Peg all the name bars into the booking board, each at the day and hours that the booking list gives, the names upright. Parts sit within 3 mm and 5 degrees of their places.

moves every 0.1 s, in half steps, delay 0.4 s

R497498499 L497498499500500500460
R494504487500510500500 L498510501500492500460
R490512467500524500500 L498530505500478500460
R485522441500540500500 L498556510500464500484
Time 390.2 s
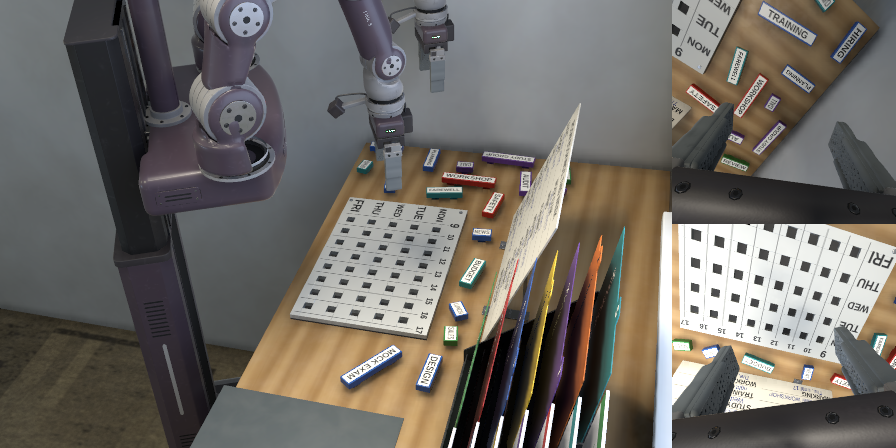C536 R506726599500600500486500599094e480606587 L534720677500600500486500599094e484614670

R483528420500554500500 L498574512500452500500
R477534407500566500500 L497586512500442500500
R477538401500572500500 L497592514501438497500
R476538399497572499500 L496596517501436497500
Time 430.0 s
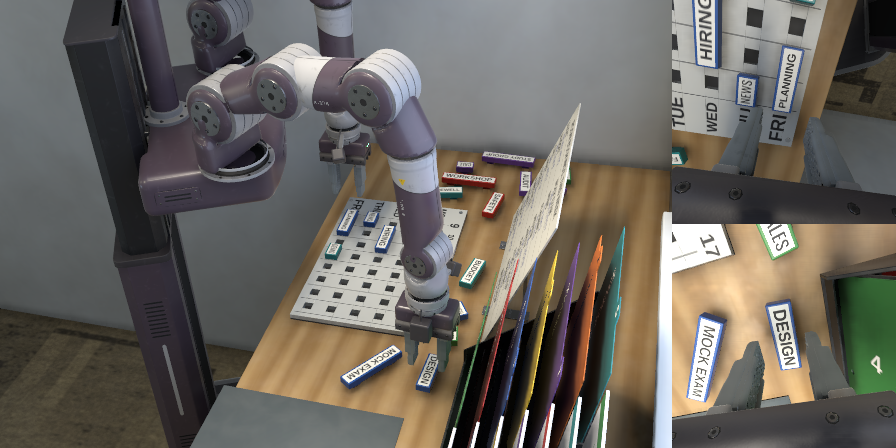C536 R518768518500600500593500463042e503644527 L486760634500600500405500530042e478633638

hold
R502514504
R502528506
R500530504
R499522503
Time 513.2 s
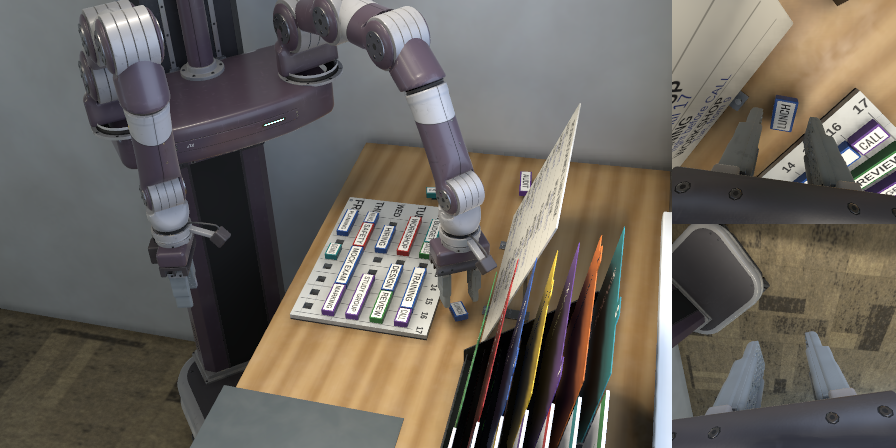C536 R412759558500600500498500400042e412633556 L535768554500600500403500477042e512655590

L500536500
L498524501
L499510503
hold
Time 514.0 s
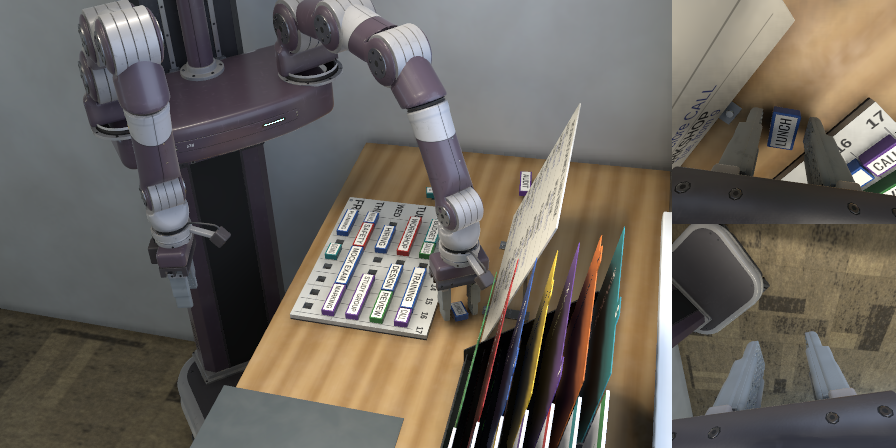C536 R412759558500600500498500400042e412633556 L535776554500600500403500477042e513662589

hold
L499492503
L498474505
L493456509500502500500
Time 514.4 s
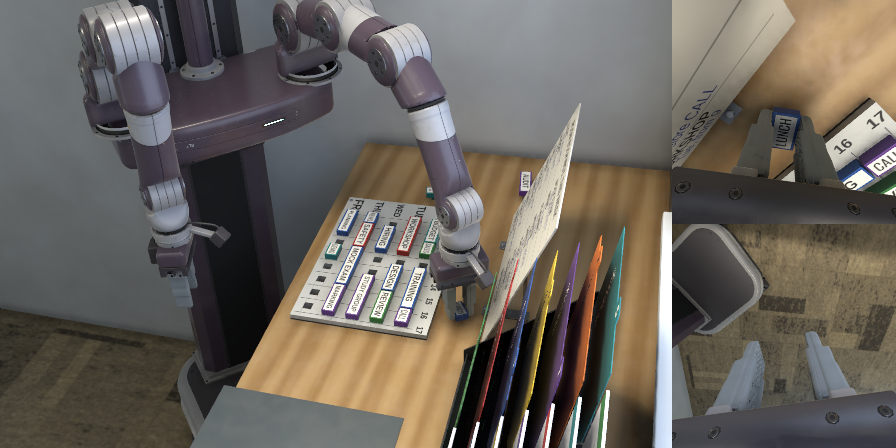C536 R412759558500600500498500400042e412633556 L535776554500600500403500477024e513662589

L483452527500510500500
L470458546500518500500
L458472564501526502500
L449484579503530501500
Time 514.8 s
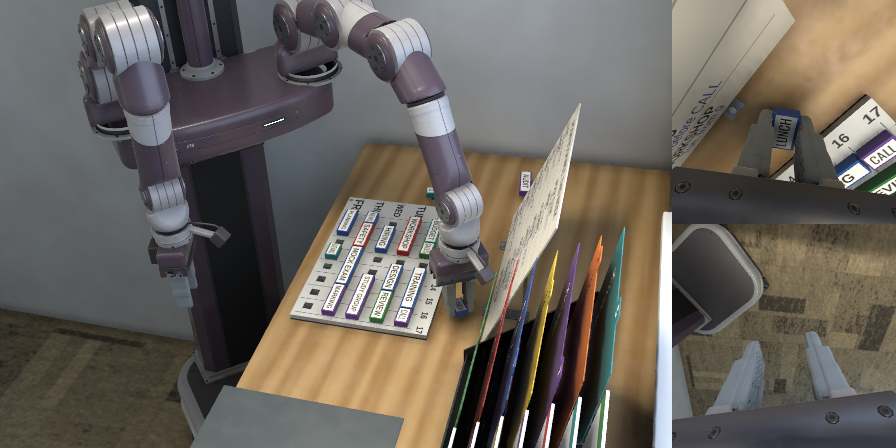C536 R412759558500600500498500400042e412633556 L535773555500600500403500477024e512660589

L447494584503532501500
L445498585501534502500
L445500585501534502500
L446500582500532500500
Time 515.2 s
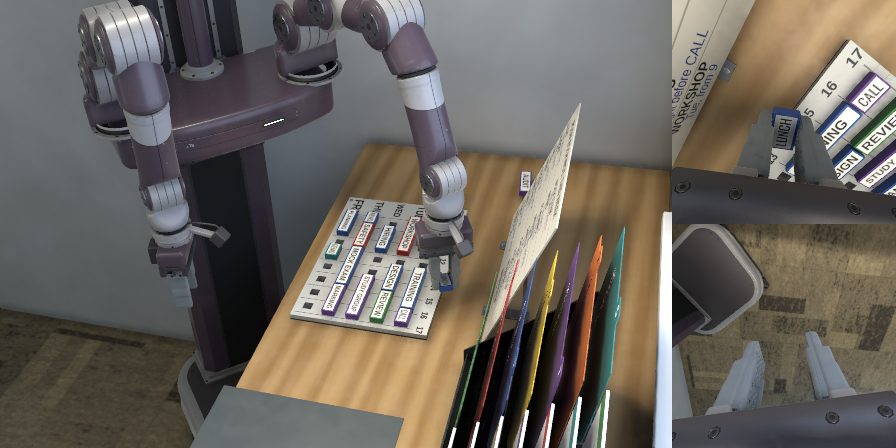C536 R412759558500600500498500400042e412633556 L528766565500600499400500492024e510648592

L454508570500528500500
Re498500501 L467516554503522501500e505510491
L478522536503512501500
L488522518500506500500
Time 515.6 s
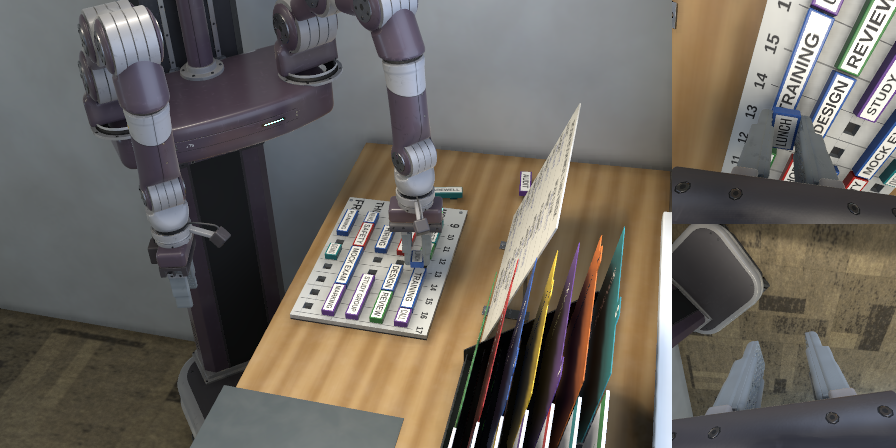C536 R412759558500600500498500400042e412633556 L517765583500600499401500517024e508640596

L494514507500502500500
hold
hold
L500500500
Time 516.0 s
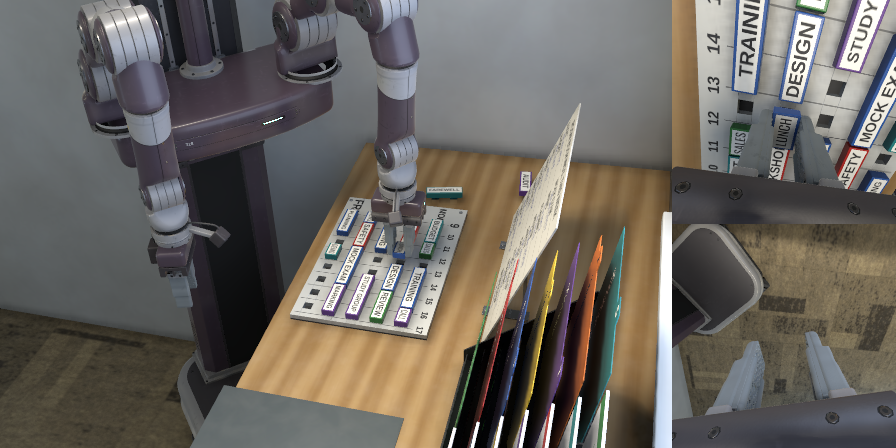C536 R412759558500600500498500400042e412633556 L510769592500600500404500529024e508641595

L500506500
L500514500
L498516501
L498514501
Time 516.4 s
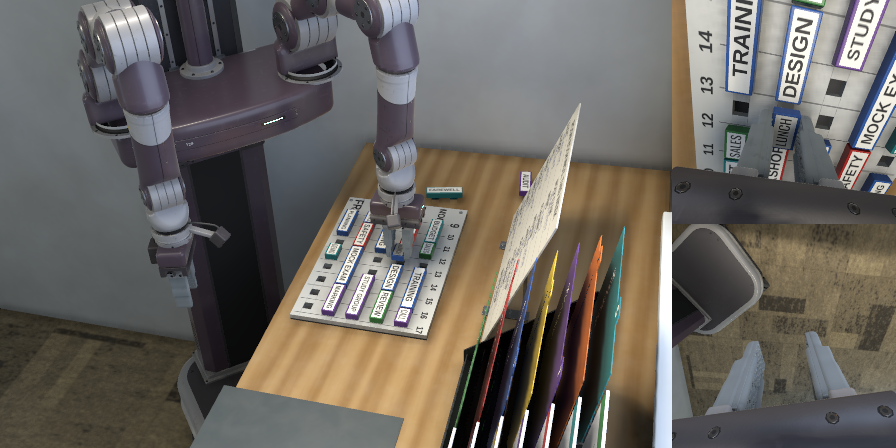C536 R412759558500600500498500400042e412633556 L510770593500600500405500530024e508643595

L499510503
L499510503
hold
L500502500
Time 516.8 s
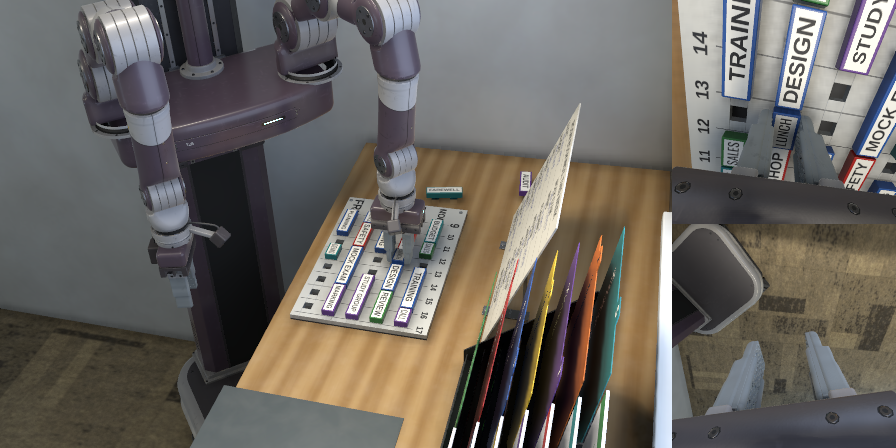C536 R412759558500600500498500400042e412633556 L510774592500600500405500530024e509646594

hold
hold
L500498500
hold
hold
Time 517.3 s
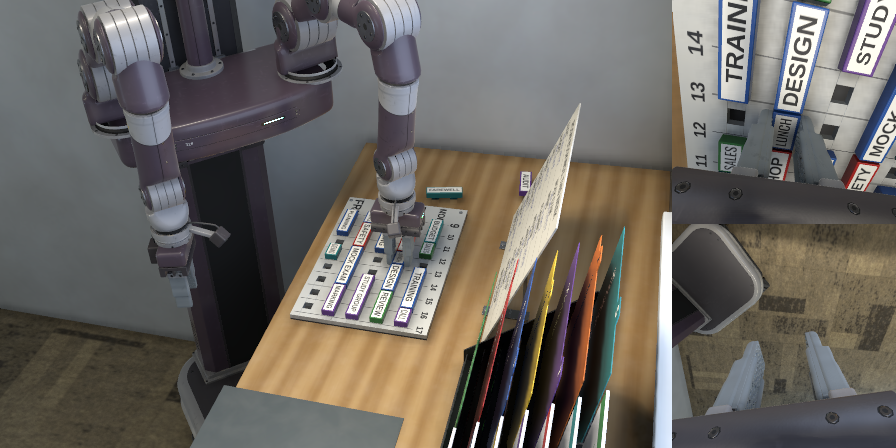C536 R412759558500600500498500400042e412633556 L510775593500600500405500530024e509648594

hold
L499500503500500500511
hold
L499498503
L501484502
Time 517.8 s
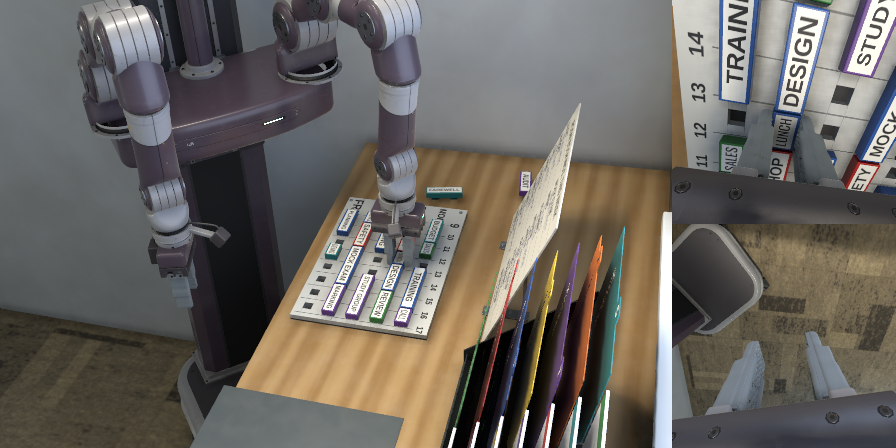C536 R412759558500600500498500400042e412633556 L510775592500600500405500530024e509648594

L503464503
L516458517
L535464535500500500507
L558478553500498500500
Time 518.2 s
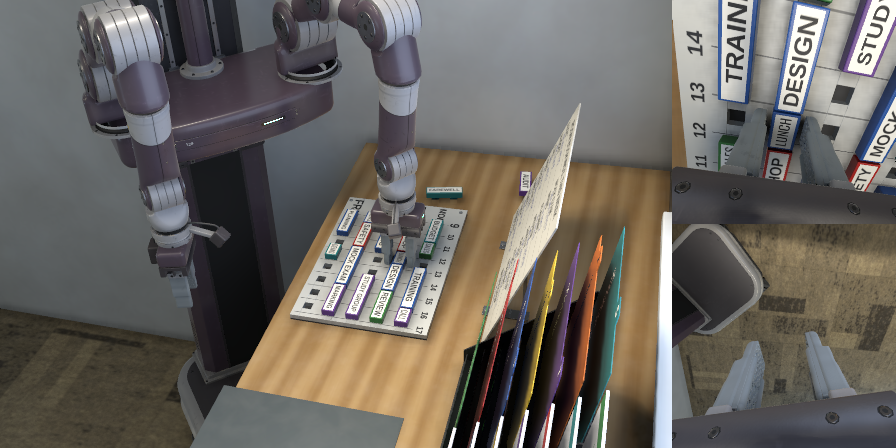C536 R412759558500600500498500400042e412633556 L510775593500600500405500530035e509648594

L576490565500496500500
L585498575500496500500
L585500576500496500500
L584500577502496499500
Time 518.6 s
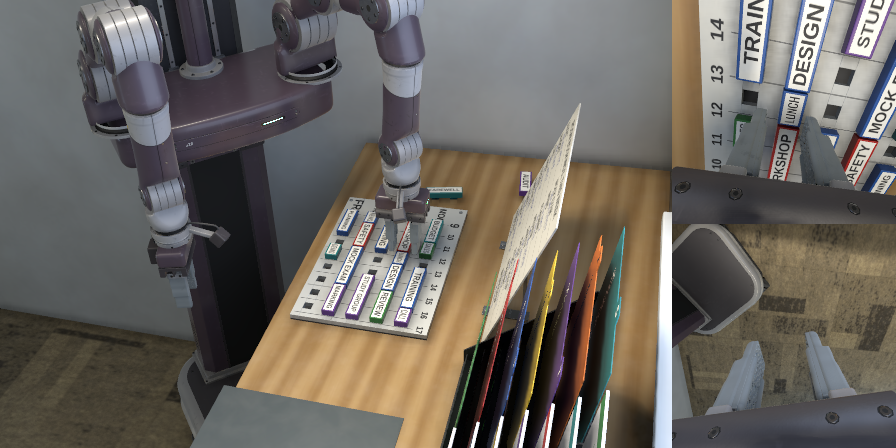C536 R412759558500600500498500400042e412633556 L514768596500600500405500530040e512641599

L585498575502496499500
Re502500499 L587498576499496498500e538506584
Re504500498 L589498575499496498500e531508582
L590496577499496498500
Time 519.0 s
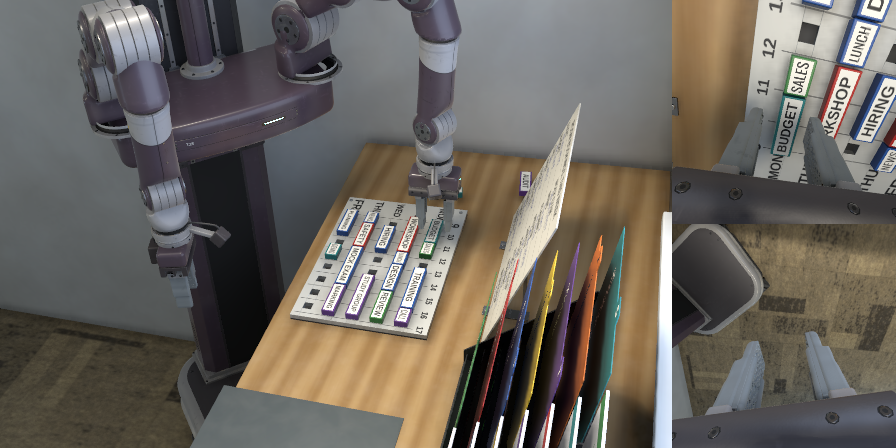C536 R412759558500600500498500400042e412633556 L531767611499600500404500527042e527640614

L588496577500496500500
L586498578502496499500
L586498578502496499500
L580500574501496497500
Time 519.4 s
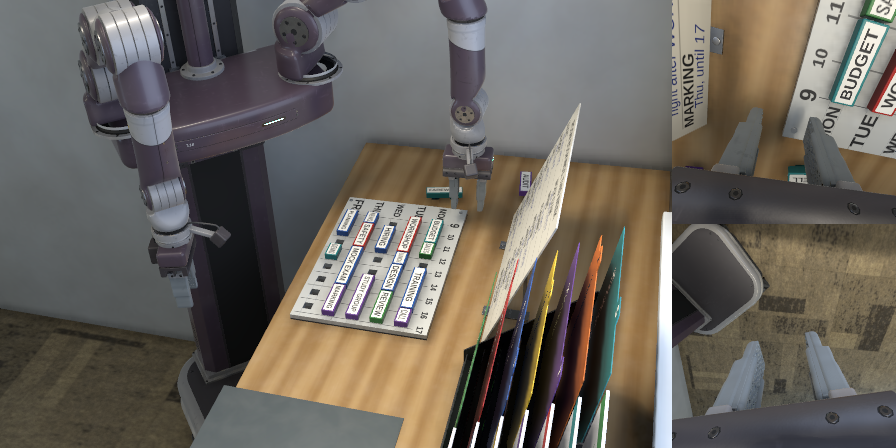C536 R412759558500600500498500400042e412633556 L552767628500600499403500525042e538642636

L573500569501496497500
L558502553
L541506539502498499500
L522506521
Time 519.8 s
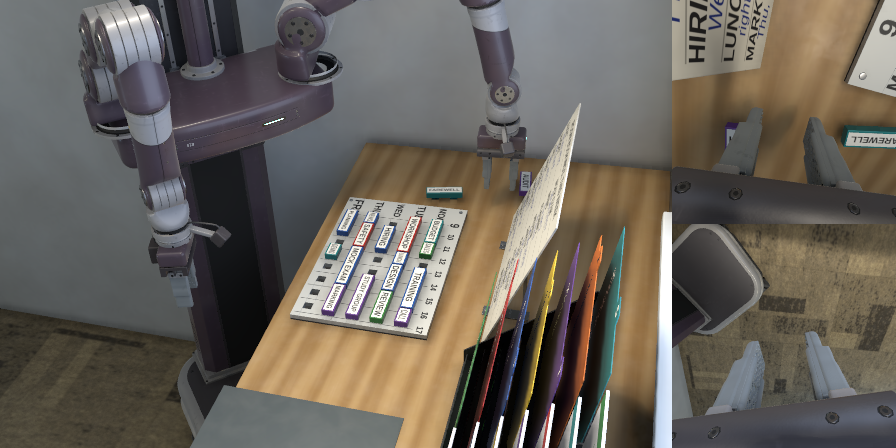C536 R412759558500600500498500400042e412633556 L570767645499600499402499522042e544646649

hold
hold
L498498501
hold
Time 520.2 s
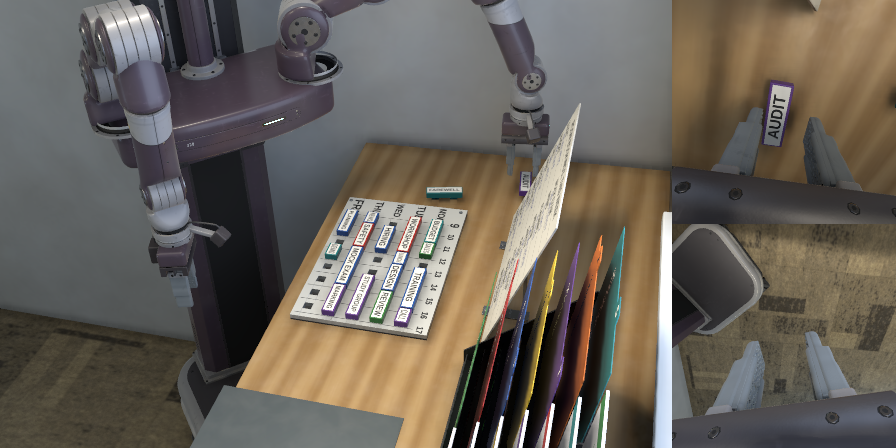C536 R412759558500600500498500400042e412633556 L581768655499600500402499520042e546651655

L498504501
L498524501
L498538501
L498534501
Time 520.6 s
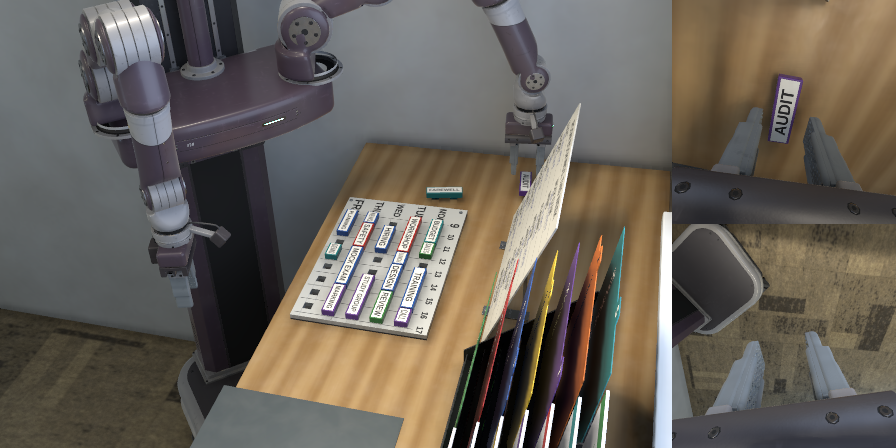C536 R412759558500600500498500400042e412633556 L582768655500600500402500520042e546651655

L498522501
L498510501
hold
hold
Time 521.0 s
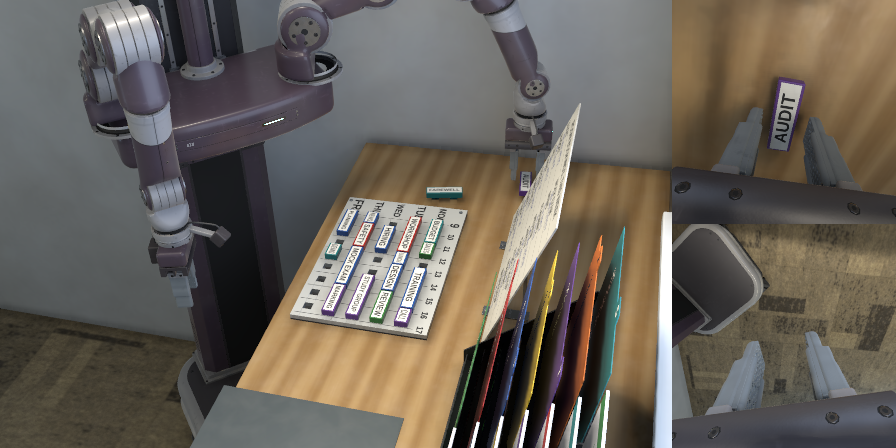C536 R412759558500600500498500400042e412633556 L582773655500600500402500520042e547655655

L498496501499500498460
L498498501499500498460
L496498502500500500490
L496498502500500500490
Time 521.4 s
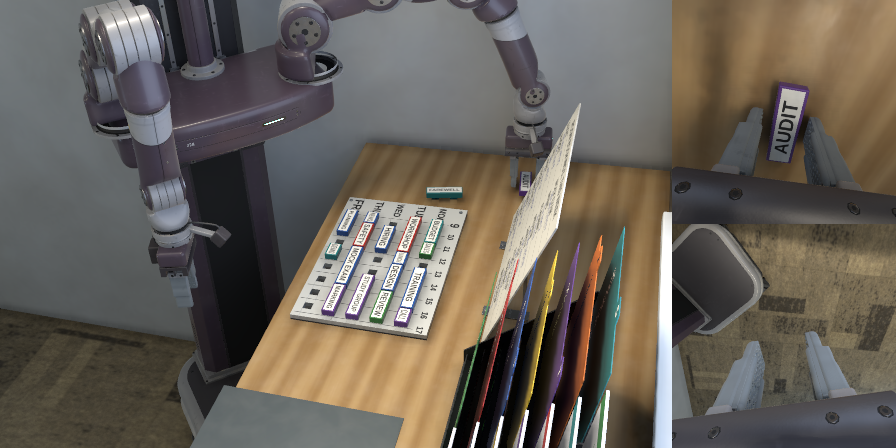C536 R412759558500600500498500400042e412633556 L582776655500600500402500520042e548658655

L498492501500500500490
L496472502
L486454502
L463450505
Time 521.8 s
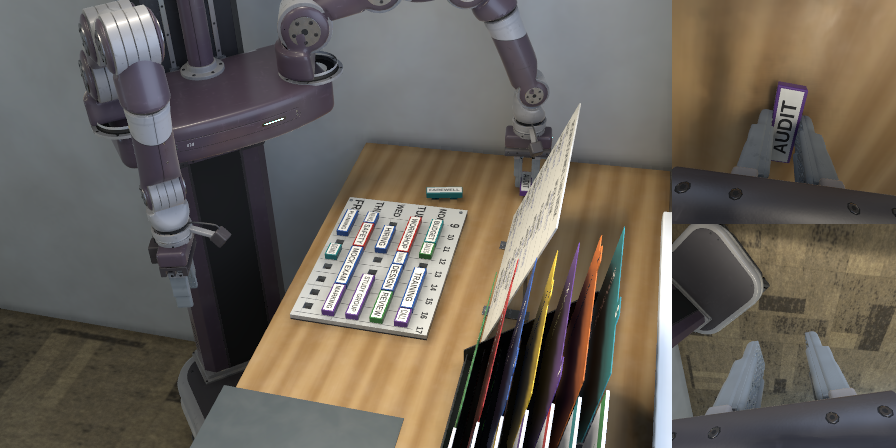C536 R412759558500600500498500400042e412633556 L582776655500600500402500520024e548658655

L437458501
L415472489500502500500
L401484473501504502500
L400494456501504502500
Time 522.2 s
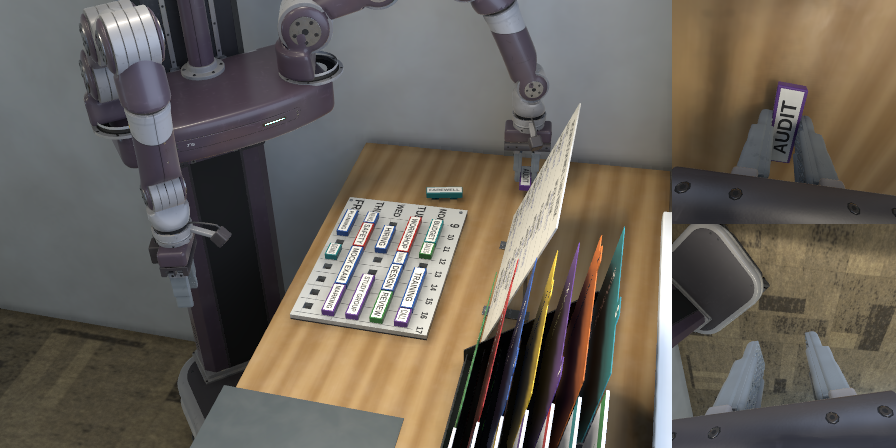C536 R412759558500600500498500400042e412633556 L581772655501600500402501520024e546653655

L404498444
L409498437498502501500
Re498500501 L413498431498504501500e488490433
L416500427e487496420
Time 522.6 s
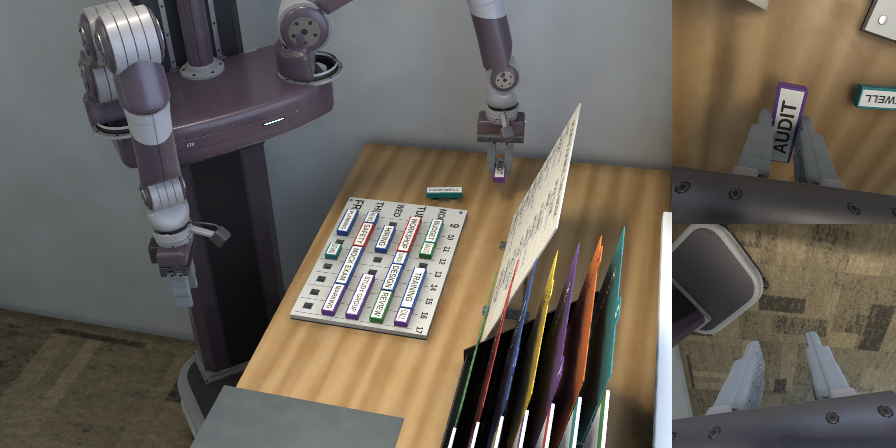C536 R412759558500600500498500400042e412633556 L565765653501600500402501521024e541642653

Re499500498 L419500424501504502500e480498413
L420500421
L422498420498504501500
L423498422
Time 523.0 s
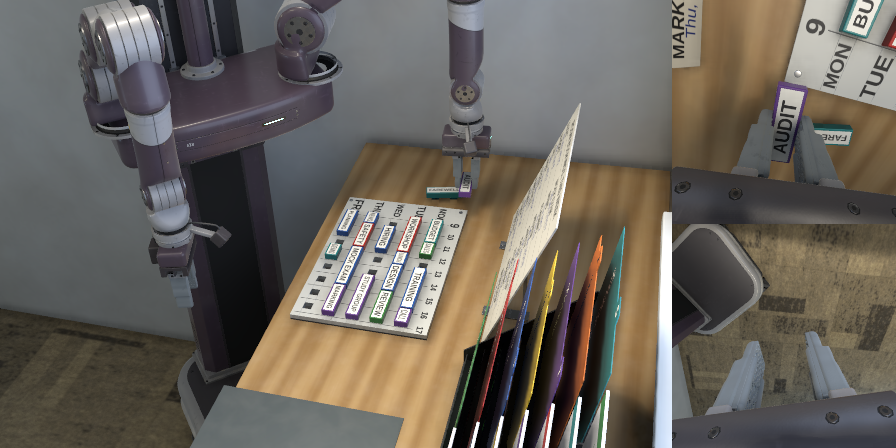C536 R412759558500600500498500400042e413633556 L546765640501600500403501523024e537639641

L423498422498504501500
L423500422
L423500422498504501500
L421498423
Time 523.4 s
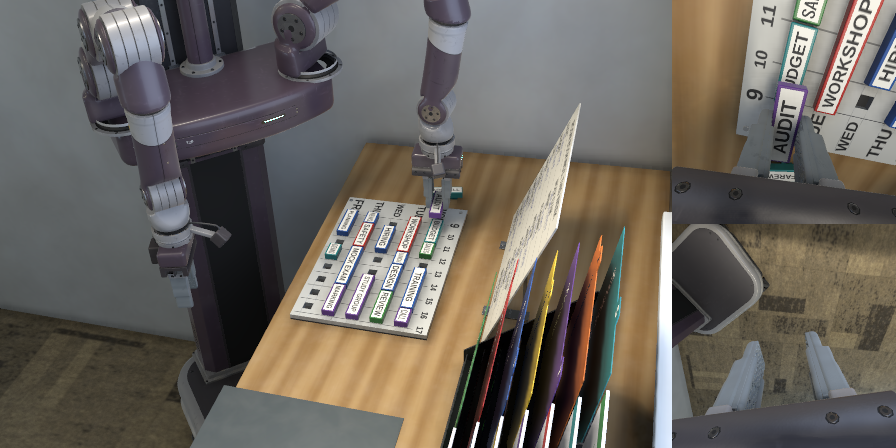C536 R412759558500600500498500400042e413633556 L530765623501600501403500525024e530638622

L423500429
L433508442497502503500
L450518456497504503500
L469524474498502501500
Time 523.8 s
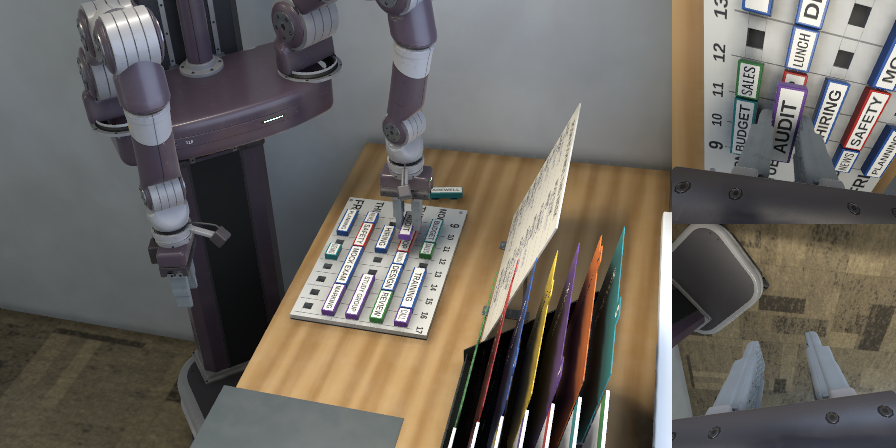C536 R412759558500600500498500400042e413633556 L514765606501600501404501528024e515638604

L484524487
hold
hold
hold
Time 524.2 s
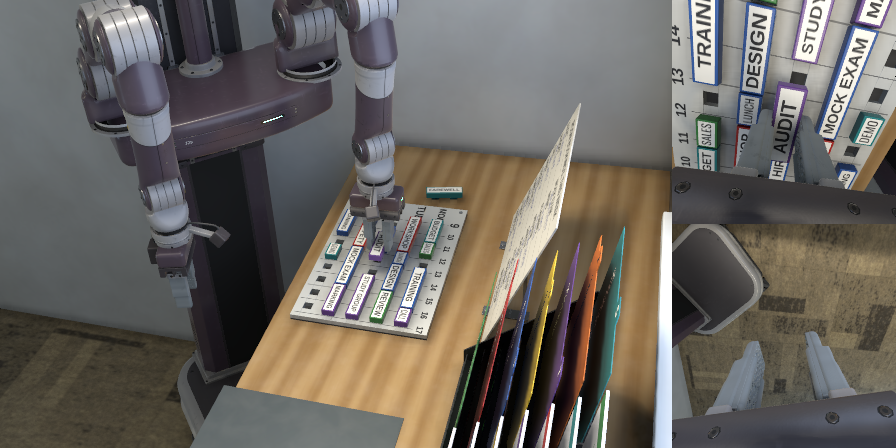C536 R412759558500600500498500400042e413633556 L499768593500600500405500530024e498642592

hold
L498508501
L498514501
L501516502
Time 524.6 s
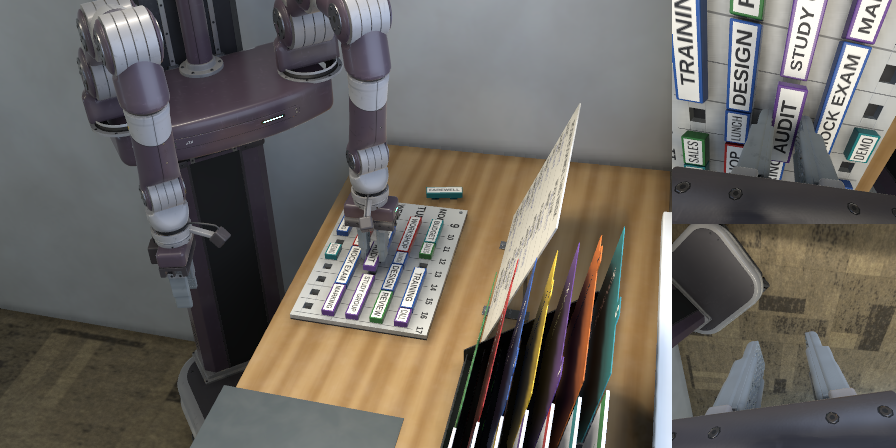C536 R412759558500600500498500400042e413633556 L498770592500600500404500530024e498643591

L501514502
L499512503
L498510501
L500506500
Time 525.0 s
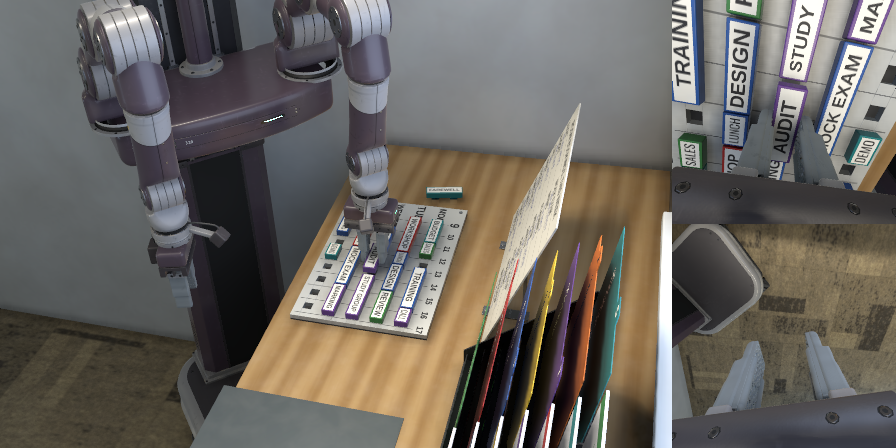C536 R412759558500600500498500400042e412633556 L498772592500600500404500530024e498645590

hold
hold
L501498502
hold
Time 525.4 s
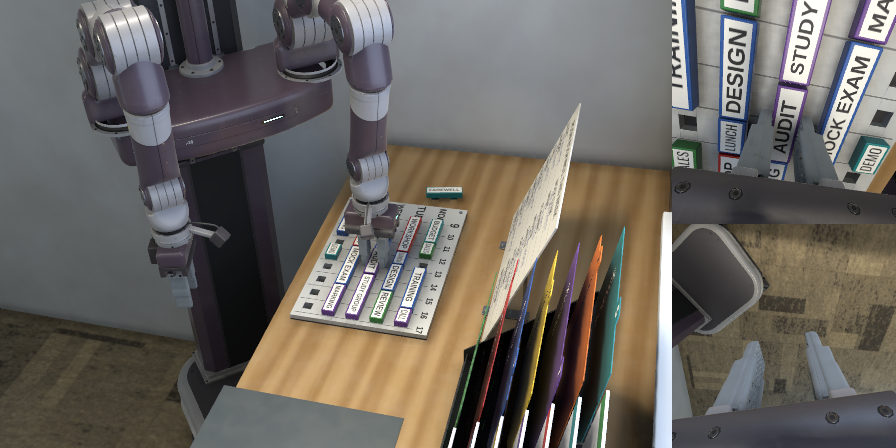C536 R412759558500600500498500400042e413633556 L498775592500600500405500530024e498648590

L498498501
hold
L498498501500500500511
hold
